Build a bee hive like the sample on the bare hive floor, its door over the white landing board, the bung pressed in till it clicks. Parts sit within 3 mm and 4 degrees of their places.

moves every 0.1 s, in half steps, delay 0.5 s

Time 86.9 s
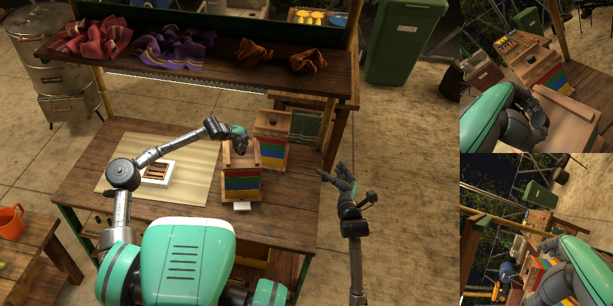C547 R578716434445490583576535555096t515488623i521606624m504606625r487607622l472604602e588782330 L510750488518598498453506412023t515473624i521434626m503435625r487441621l472439610e414719428

L499528502
L499530502
L499534504
L499540504t502472490i499517495m500508498
L499542504499498504500
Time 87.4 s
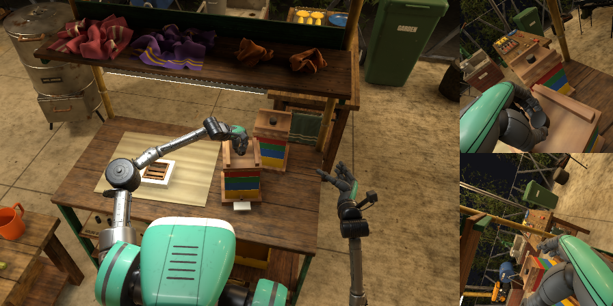C547 R578716434445489583576535555096t515488623i521606624m504606625r487607622l472604602e588782330 L510751488518598498453507412023t516473624i521434626m504435625r487441621l472439610e414719428

L497542503
L498542506
hold
hold
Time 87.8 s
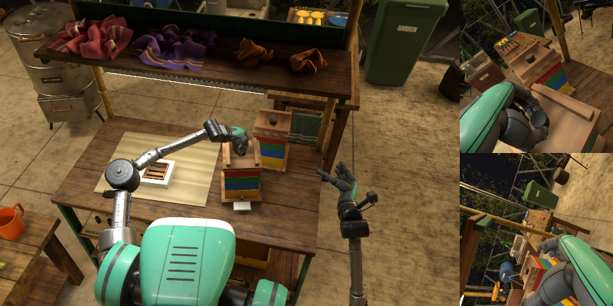C547 R578716433445489583576535555096t515488623i521606624m504606625r487607622l472604602e588782330 L510752487518598499452508412023t516473624i521434626m504435624r487441621l472439610e414720428

L501524504
L502516505
L502506505e505492498
L501498503
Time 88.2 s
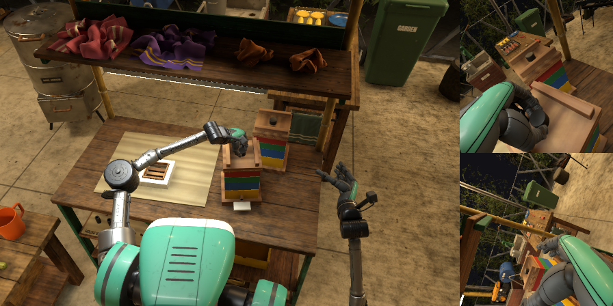C547 R578716433445489583576534555096t515488623i521606624m504606625r487607622l472604602e588782330 L510753487518598500453509412023t517471623i521432626m503434625r487441621l472439610e413720428

L501498503
hold
hold
L502502501
L502506501t501479494i499513496m501506498
